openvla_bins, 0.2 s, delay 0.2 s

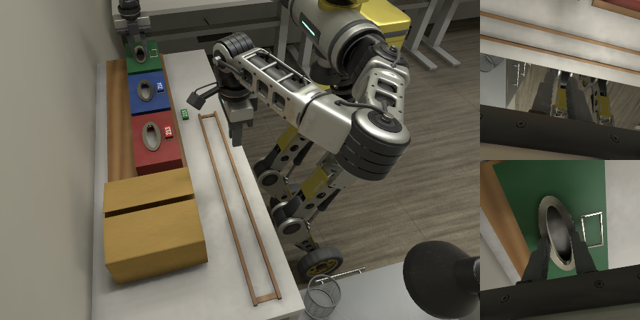R -352 -383 1181, 0 68 73, 96 -19 18, 29. L -11 -52 765, 0 68 74, -27 -71 65, 19. Base. Camera 711, 0 -68 -74

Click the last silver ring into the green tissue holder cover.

128 134 134 128 128 128 68 128 128 128 128 128 128 43 128 128 128
